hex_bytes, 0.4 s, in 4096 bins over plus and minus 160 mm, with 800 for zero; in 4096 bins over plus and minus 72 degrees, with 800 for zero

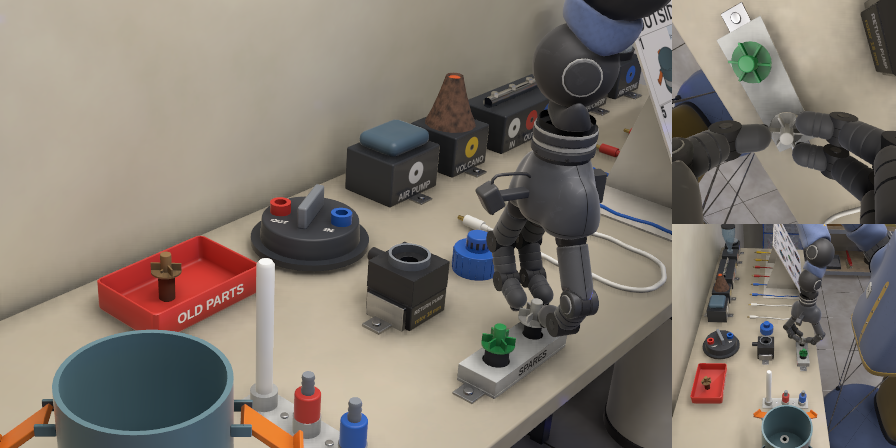R 228 570 924, 0 100 0, -32 0 95, 19, tips 0 -22 159, 15 19 160, -15 19 161. Camera 616, 2 46 89, 100 -4 0

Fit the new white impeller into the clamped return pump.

7FF801800800800800FA98008467EC8007C07EF8008187F0
